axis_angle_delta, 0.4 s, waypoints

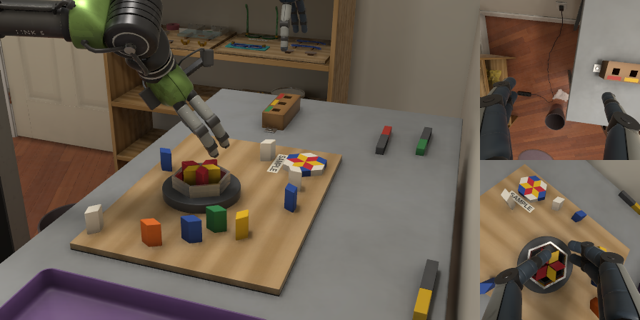R 472 -13 113, 53 19 -83, 65 -72 25, 25, tips 0 -22 145, 12 20 146, -12 21 147. L 433 584 147, 7 7 -99, 2 -100 -7, 126, tips 0 75 145, 12 -74 147, -12 -74 147. Camera 816 -798 491, -32 84 -43, 94 35 0

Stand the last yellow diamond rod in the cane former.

right position: 2.4 -2.3 -0.1; rotation: 0.00 0.05 -1.00 28.3; gripper: 2.6; thumb: 0.0 0.0 0.0; index: 0.0 0.0 0.0; middle: 0.0 0.0 0.0
left position: 0.0 0.0 0.0; rotation: 0.74 -0.68 0.01 0.1
